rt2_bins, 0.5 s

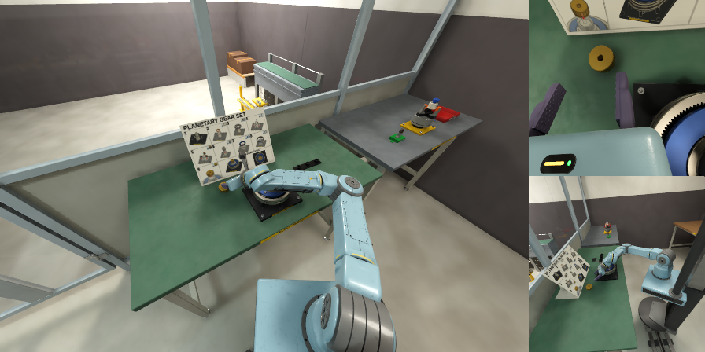R 552 316 109, 58 54 -61, 66 -75 -4, 69. Base. Head 2 46. Camera 20 187 673, 70 2 -72, 3 -100 0

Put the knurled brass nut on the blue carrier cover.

0 148 161 85 125 118 104 11 128 128 128 128 128
